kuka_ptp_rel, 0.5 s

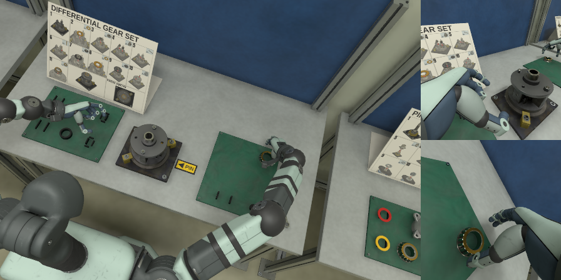R joints 118 42 13 61 -1 -32 -58, 627 -426 921, 0 1 -100, 94 35 0, 74, tips 13 -4 105, 20 83 105, 5 82 106, -8 34 55. L joints 132 76 52 123 28 -13 -26, 455 165 1044, -13 -73 -67, -98 18 0, 39, tips 12 -4 97, 13 -75 98, 6 -36 62, -8 -34 55. Torso joints 715. Base. Camera 33 -221 2039, 45 2 -89, 31 -94 13

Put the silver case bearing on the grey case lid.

R: PTP_REL {A1 -3.32, A2 0.04, A3 0.92, A4 -1.28, A5 -1.45, A6 1.11, A7 0.07}
R: GRIP(74.0)
L: PTP_REL {A1 -0.04, A2 -0.05, A3 0.00, A4 -0.06, A5 -0.04, A6 -0.01, A7 0.00}
L: GRIP(39.2)
